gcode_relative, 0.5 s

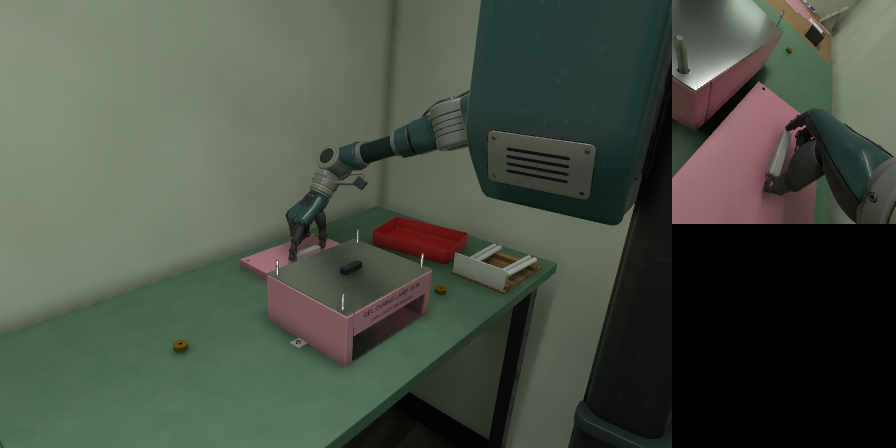R 618 -177 843, 0 0 -100, 5 100 0, 59, tips 14 -2 124, 14 99 125, 6 45 64, -10 41 57, -22 41 51. Camera -114 592 1322, 60 -71 -36, -76 -65 3

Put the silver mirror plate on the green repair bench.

G91 G1 X-0.8 Y0.5 Z23.3 A0.0 B0.0 C0.0 S61.2
M100 (thumb) 0.2 0.9 0.0
M100 (index) -0.1 -2.0 -0.1
M100 (middle) 0.0 -0.3 7.4
M100 (ring) 0.1 -1.1 5.8
M100 (little) 0.8 -2.2 5.5
